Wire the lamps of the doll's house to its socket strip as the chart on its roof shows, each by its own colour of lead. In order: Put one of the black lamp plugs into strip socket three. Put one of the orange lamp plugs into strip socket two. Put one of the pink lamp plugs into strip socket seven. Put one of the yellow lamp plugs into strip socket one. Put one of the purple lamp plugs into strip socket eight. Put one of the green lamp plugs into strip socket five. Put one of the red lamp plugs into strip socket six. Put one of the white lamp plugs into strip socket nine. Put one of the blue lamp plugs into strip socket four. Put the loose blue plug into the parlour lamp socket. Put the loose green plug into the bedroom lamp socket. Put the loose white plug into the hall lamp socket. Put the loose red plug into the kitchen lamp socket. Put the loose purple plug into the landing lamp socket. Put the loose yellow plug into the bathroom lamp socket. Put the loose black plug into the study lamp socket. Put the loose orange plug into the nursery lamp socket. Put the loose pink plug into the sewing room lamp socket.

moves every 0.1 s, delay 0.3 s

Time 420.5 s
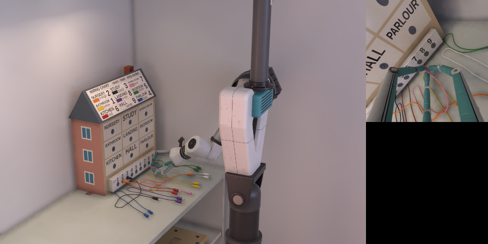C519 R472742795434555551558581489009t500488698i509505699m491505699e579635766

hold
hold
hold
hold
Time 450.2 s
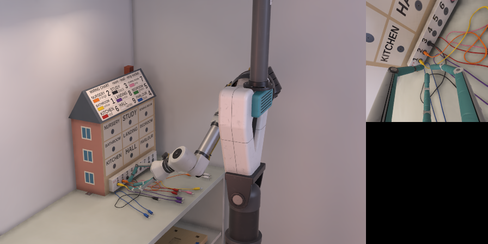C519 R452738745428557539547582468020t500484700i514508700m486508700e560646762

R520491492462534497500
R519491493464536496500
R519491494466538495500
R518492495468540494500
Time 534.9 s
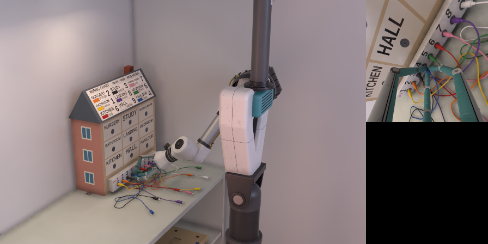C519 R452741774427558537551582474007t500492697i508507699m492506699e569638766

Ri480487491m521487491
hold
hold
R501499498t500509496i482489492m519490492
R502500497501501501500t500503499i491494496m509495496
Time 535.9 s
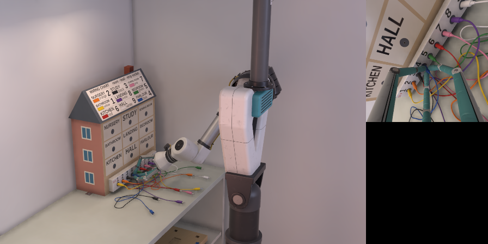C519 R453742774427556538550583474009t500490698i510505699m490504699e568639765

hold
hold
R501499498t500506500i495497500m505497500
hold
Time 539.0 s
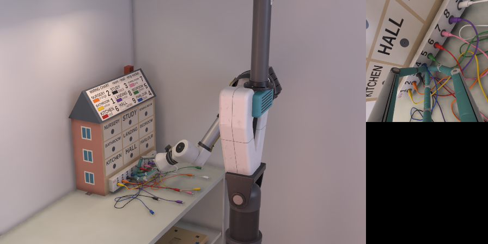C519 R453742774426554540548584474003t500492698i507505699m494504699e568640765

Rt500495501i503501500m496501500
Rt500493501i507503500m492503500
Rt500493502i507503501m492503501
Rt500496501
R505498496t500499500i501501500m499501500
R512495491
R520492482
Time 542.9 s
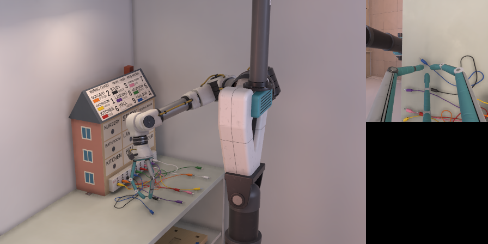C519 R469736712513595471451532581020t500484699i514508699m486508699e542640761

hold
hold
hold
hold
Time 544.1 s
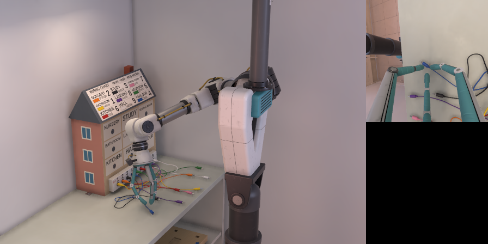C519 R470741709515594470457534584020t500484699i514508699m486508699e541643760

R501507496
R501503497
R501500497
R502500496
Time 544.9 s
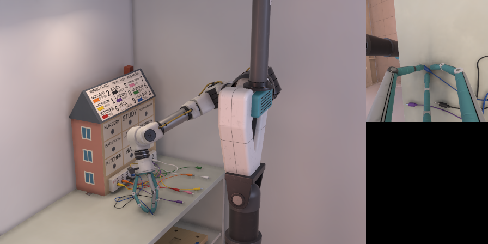C519 R472747706515594469457534584019t500484699i514508699m486508699e541647758

Ri501500501
Rm500500501
Ri499499501m501499501
R501500498i496498500m504498500
R501500497i495497500m505498500
Ri495497500m505498500
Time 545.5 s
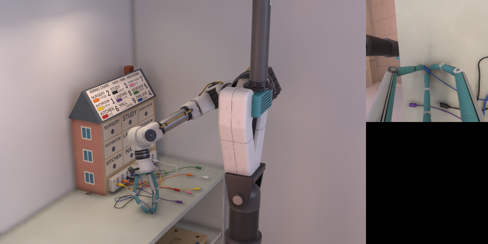C519 R472747706515594469457534584019t500484699i514508699m486508699e541647758

Ri499500500m504497500
R502500497t500503499i495498498m504497498
Rt500508498i490495496m509495496
R502498497t500510497i487493495m511494495
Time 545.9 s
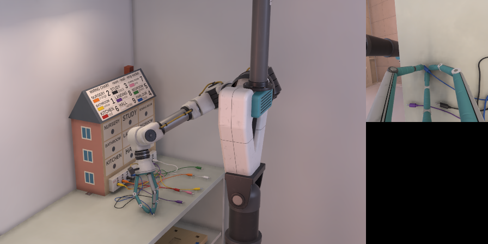C519 R472747706515594469457534584014t500484699i510505700m490506700e541647758

R501496497i487492494m513493494
R501493498i486492494m514493494
R500490498t500509497e500493503
R501486498m513495495
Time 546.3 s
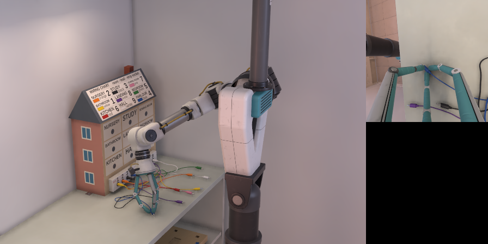C519 R472747705515594469457534584011t500486699i509505700m491505699e542647758

R501484497
R502487497
Rt500506499i485494494m514495495
hold
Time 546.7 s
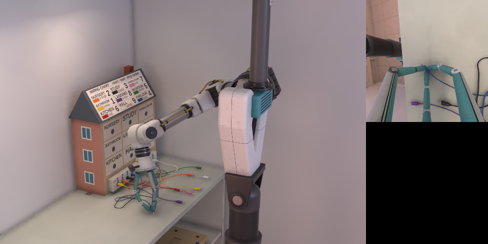C519 R472744705515594470457534584008t500488698i509504699m491504699e542645759

hold
hold
R501490499t500505498i486494495m514496495
R501480501500499500500
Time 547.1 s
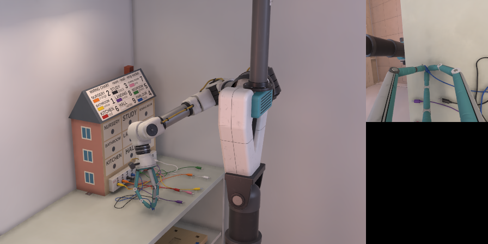C519 R473742705515594470457534584008t500489698i509505699m491504699e542644760

R503466507501496502500
R505459514501491505500
R508456522502481510500t500504499i486495495m514497495
R510460528503472514500
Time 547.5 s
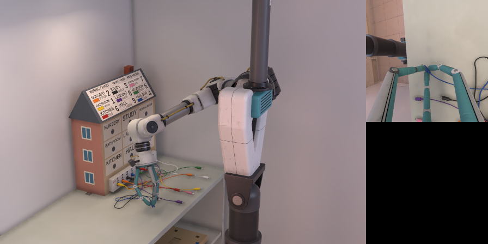C519 R473738705515594470457534583008t500489698i509505699m492505699e543642760

R511466532505465516500e533476512
R511473533506461516500t500503499m513497495
R510479533508459514500i486496495
R510483534509458513500
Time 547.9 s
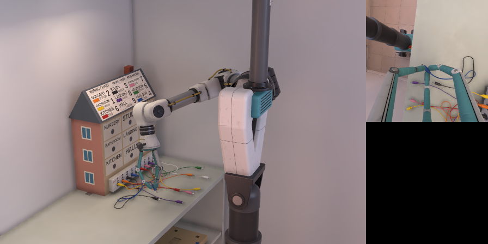C519 R475723714509597476434524571008t500489698i510505699m492505699e550635764

R510485535510458510500
R510487536512458507500
R509489537514457504500
R508491537516457501500i486495494m514497495
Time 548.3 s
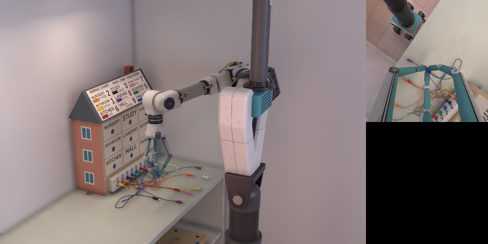C519 R478716727501599488405505530009t500489698i509505699m492505699e561629767

R508493537519458499500e510493501
R508495536522458498500t500502499e510494501
R508497536525458497500
R509498536527459497500
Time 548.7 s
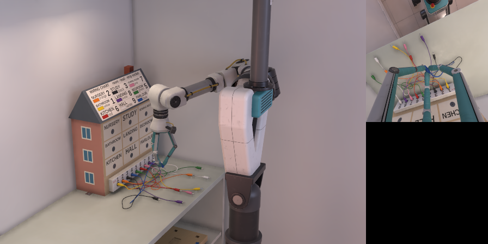C519 R481713742498600504402499479009t500489698i509505699m492505699e568626768

R509500535529459497500i486496495
R509502534531460497500
R508504535532460498500t500502500
R508505535531460499500
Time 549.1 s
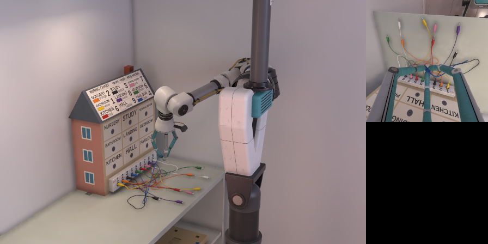C519 R484712758492594532425516435009t500488698i509505699m492505699e571625768

R507506535529460499500
R507506535527461499500
R505507534525462497500
R504507534524462495500
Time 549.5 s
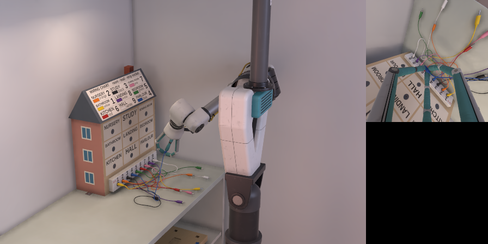C519 R485713772473578556464546419009t500488698i509505699m492505699e581627767

R503507533522463491500
R502508532522464487500
R499507530523467484500i485496495
R497508528526469481500
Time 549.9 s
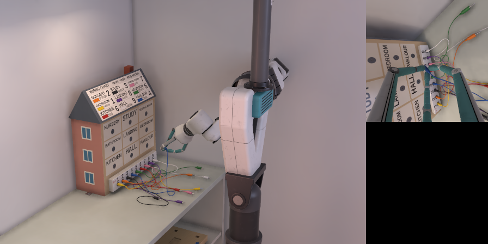C519 R485715785449562559504571429009t500488698i509505699m492505699e596625764

R494509527529471480500
R490510527531474481500i485496494
R485512528526481486500e477508506
R480512527518488491500
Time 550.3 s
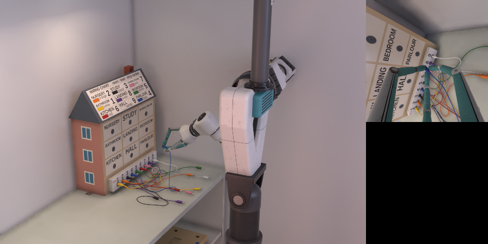C519 R484718796438558554543582462009t500488698i509505699m492505699e602622763

R479509522509495496500m514498495
R482506515
R487501508501500500500
R492499503
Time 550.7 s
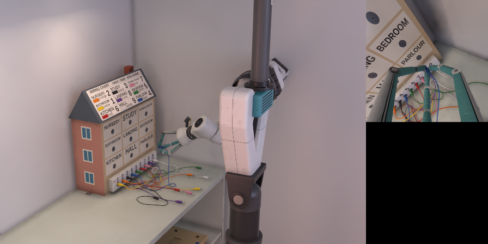C519 R479722807435552556562579497009t500488698i509505699m492505699e595625765

hold
hold
hold
hold
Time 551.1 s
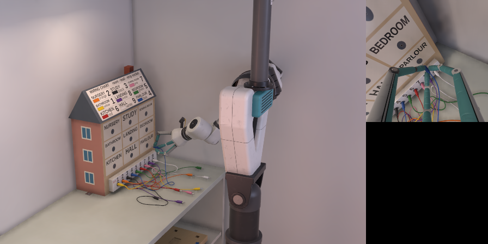C519 R474724810435552556562578499009t500488698i509505699m492505699e590627766

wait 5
R499497500499501498500t500507498i477492490m520494492
R497496500498501496500t500509497i475491489m522493491
R495495500498501494500m523493490
R495495500498501494500
R494496500498501496500m524493490
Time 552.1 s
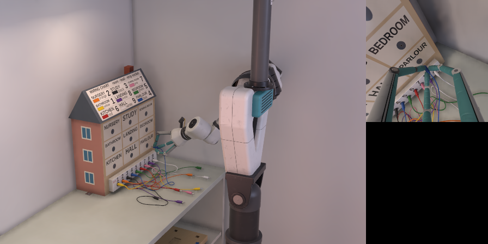C519 R474724810436553556563578498008t500489698i508506699m492505699e589627766

R494497501i477491490
R493498501m524494490
R493498503
R492498503
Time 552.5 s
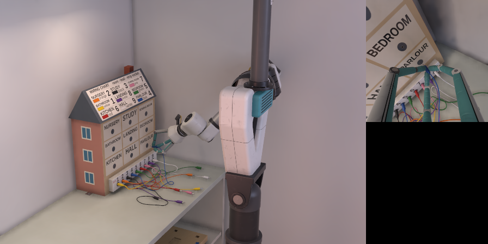C519 R472723811440558555568574495007t500490698i508506699m492505699e588626766

R492497503t500507498
R492497503
R492497502
R493497502i477491490m523494490
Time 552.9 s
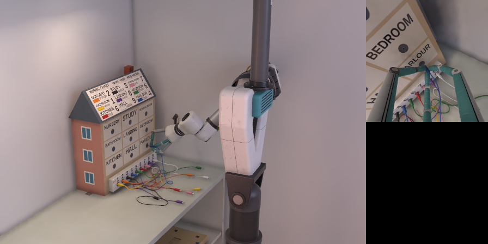C519 R470723812441559555568573495007t500490698i508506699m492505699e585626767

Rt500506498
R498498501
R500498499
R501498499
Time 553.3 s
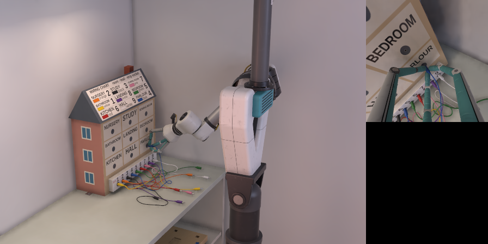C519 R467723813441559555568573495007t500491698i509507699m493507699e583627767

hold
Rt500505498
Ri476491490
hold
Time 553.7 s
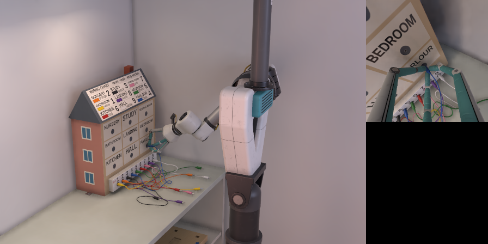C519 R467723813441559555568573495007t500491697i509506699m493506699e583627767

Rt500504499i482493493m518495493
R502499499501500501500t500501500i494498498m506498498
R503499498502499503500t500499500i501500500m499500500
R506501497504499506500t500499500i501501500m499501500
R509502495504498507500t500498500i501501500m499501500
R508501495503499506500
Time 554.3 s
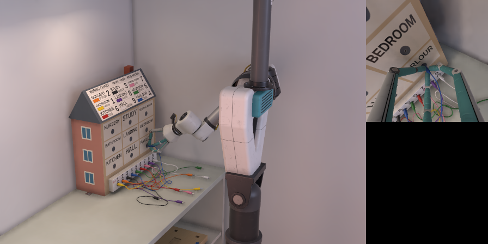C519 R467723813440558555568574495008t500490698i509506699m492506699e584627767

hold
hold
Rt500499501i502501500m497501500
Rt500498501
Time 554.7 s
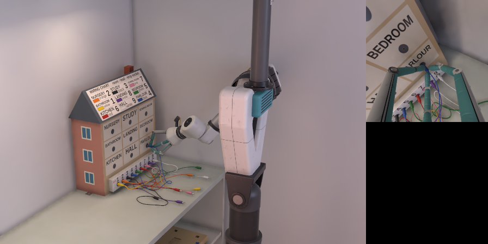C519 R470724813436552557562578499013t500487698i511508699m490507699e586629766

Rt500498501i502500500m497500500
Rt500498501
hold
R500498497
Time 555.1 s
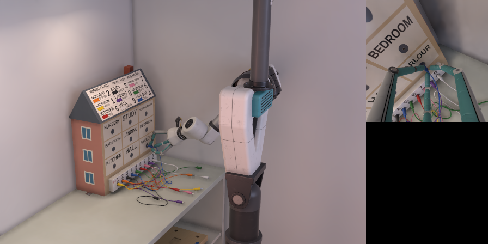C519 R470723813435551557561579499015t500487698i512508699m489508699e586629766

hold
hold
hold
R501499498t500503500i498499500m501499500
Rt500505500i496497500m503498500
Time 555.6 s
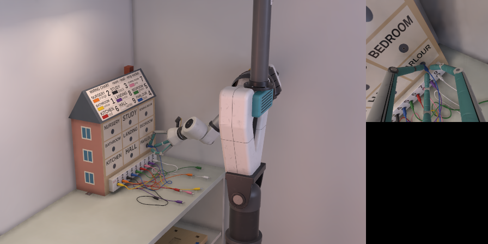C519 R470723812435551557561579499018t500484700i513508699m487508699e586629766

R501499499t500505500
Rt500505500i496497500m503498500
R500498499t500500499i496498500m503498501
R499497499t500499499i496498500m503498500
R497497499t500499500i499500500m504498500
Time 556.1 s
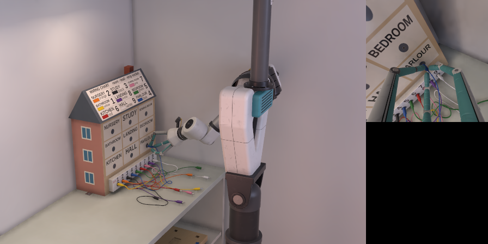C519 R470724812435551557561579499011t500488700i510506699m489506699e586629766

R496497500i498499499m502499499
R496497500t500506498i491495496m509495496
Rt500513495i483490493m516490493
Rt500516494i479487490m521487490
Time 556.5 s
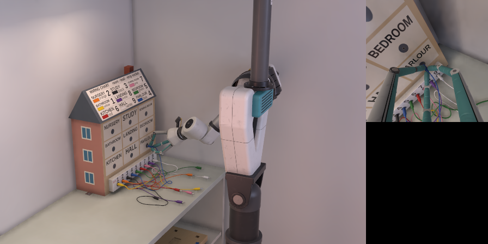C519 R470724812435551557561579499008t500488699i508504700m492505700e586629766

Rt500513495i479487490
Rt500513495
R497497499
R497496499
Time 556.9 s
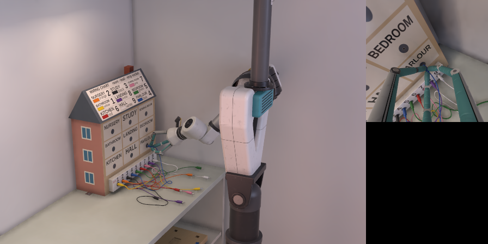C519 R469723813435551557562579499004t500491698i507505699m493505699e586629766

R496495499
R495494500
R493495501
R492495502
R491495502
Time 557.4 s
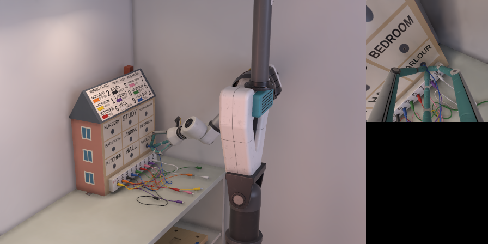C519 R469723812435551557562579499003t500492698i506505699m493504699e586629766

R491495502
R491495502t500507498i486490494m514491494
R496498501t500506498i487491494m513492494
R501498499t500504499i489492496m511492496
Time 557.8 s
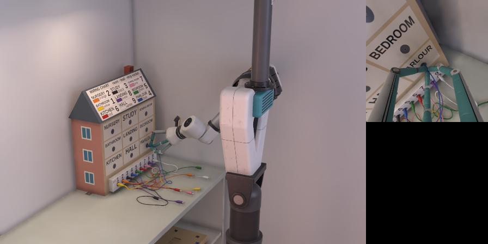C519 R469723813436552557562578499003t500493697i506505699m493505699e585629766

R501499498t500502499i491493496m509493496
Rt500504499i489492496m510493496
Rt500506498i488492495m512493495
Rt500508497i486492494m513493494
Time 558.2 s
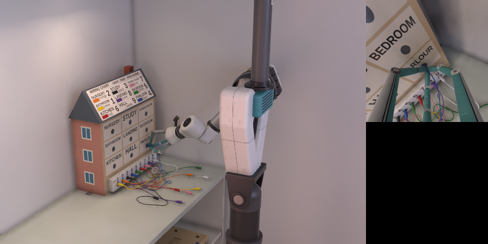C519 R468723813435551557562579499004t500492698i507505699m493505699e585629766

Rt500509497i485491493m515492494
hold
Rt500505498i490494495m510495496
Rt500498501i500499499m500500499
Rt500493501i506503500m494504500
Rt500493502i507504501m493504501
Ri507504501m494504501
R502498498i503501500m498501500
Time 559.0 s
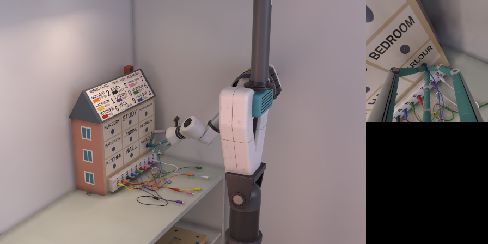C519 R468723813435551557561579499005t500491698i507505699m493504699e585629766

R509496495
R519494491i499499500
R532493487498501501500
R541492485493504502500
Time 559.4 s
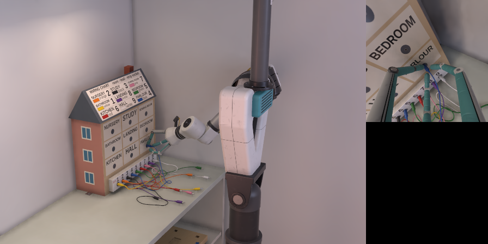C519 R468723813435551557561579499021t500484700i515509700m486508699e585629766

R541493487482512504500
R535494491470520507500
R526496495463527509500
R521497498460532509500
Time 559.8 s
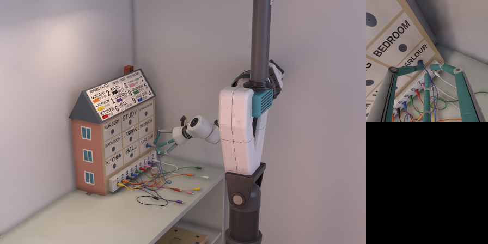C519 R477722809436552556561579496019t500484700i514508700m486508699e593626765

R518497499461535508500
R517499500462538506500
R517500500465540505500
R516502499466542503500
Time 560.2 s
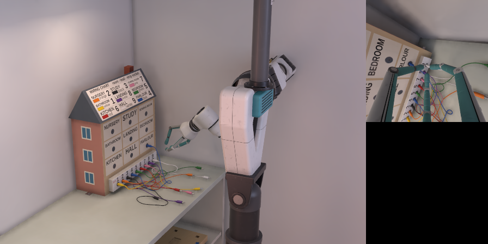C519 R488721807445568549544573448019t500484700i514508700m486508699e602621763

R516502500468543501500
R516503501470545499500
R515503501473547498500
R514504502475548496500e477500508
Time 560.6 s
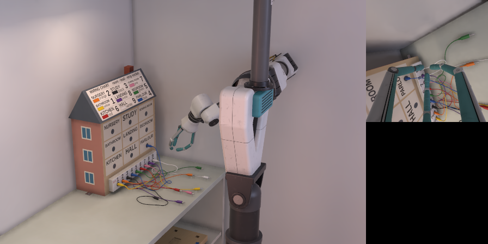C519 R496723807460584538503543410019t500484700i514508700m486508699e604619762

R513504503478549494500e472499508
R513504504480549492500
R512506503483550490500
R511507504485551488500
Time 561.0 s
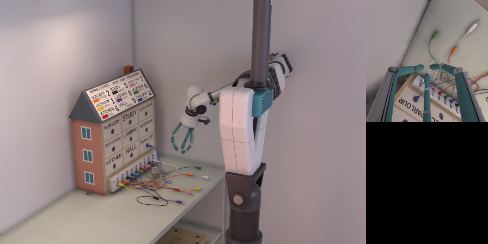C519 R502725807478595524451510413019t500484700i514508700m486508699e598619764

R510507504488551486500
R510508504490551485500
R510509504494551483500
R510510505496549481500e446512499
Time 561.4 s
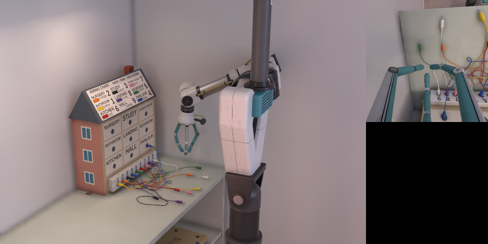C519 R508728808499600508410502457019t500484700i514508700m486508699e587620767

R510512504498543482500e446515498
R510512504500535484500e451515496
R510514503501522489500
R510514503501511494500
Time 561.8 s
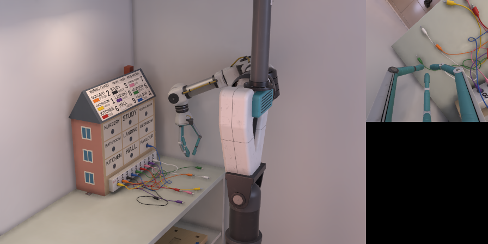C519 R513732809519598492403520517019t500484700i514508700m486508699e570623768

R508511502
R505506501
hold
R502499498
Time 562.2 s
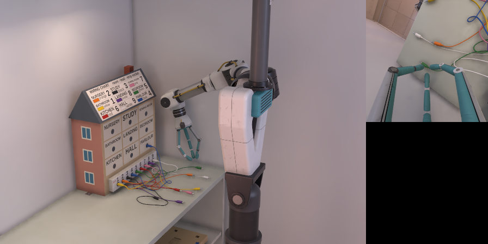C519 R516737811529594483418534546019t500484700i514508700m486508699e558627767

hold
hold
hold
hold
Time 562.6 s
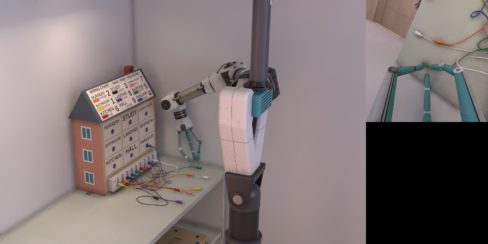C519 R517739811530594483418534547019t500484700i514508700m486508699e557628767

hold
R504508497
R508517496500498500500
R510521495
R508517496
R505511496
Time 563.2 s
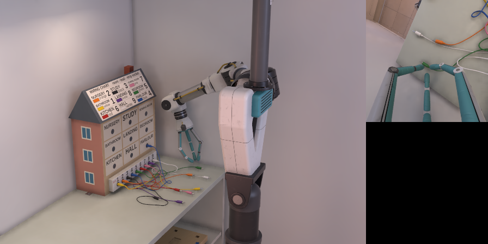C519 R518740811530594483418534547019t500484700i514508700m486508699e558629767

R502506497
R502502497
R503500496
R504500496t500501499i500501500
